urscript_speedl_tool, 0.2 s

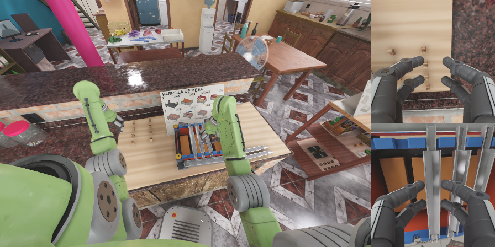R 124 593 364, -13 99 -2, -98 -13 -13, 25, tips 18 -20 146, 18 20 147, -18 20 146, -18 -20 147. L -387 553 403, 0 100 0, -99 0 -12, 29, tips 19 22 147, 18 -22 147, -18 -22 147, -18 23 146. Base. Camera 1667, 0 78 63, 100 0 0

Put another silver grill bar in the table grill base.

speedl(in_tool([-0.002, 0.002, -0.040, 0.00, 0.00, 0.00]), a=5) # right
rq_move(205) # right
set_thumb([0.000, 0.000, 0.000]) # right
set_index([0.000, 0.000, 0.000]) # right
set_middle([0.000, 0.000, 0.000]) # right
set_ring([0.000, 0.000, 0.000]) # right
speedl(in_tool([0.000, 0.000, 0.000, 0.00, 0.00, 0.00]), a=5) # left
rq_move(198) # left
set_thumb([0.000, 0.000, 0.000]) # left
set_index([0.000, 0.000, 0.000]) # left
set_middle([0.000, 0.000, 0.000]) # left
set_ring([0.000, 0.000, 0.000]) # left
set_base([0.000, 0.000, 0.00])
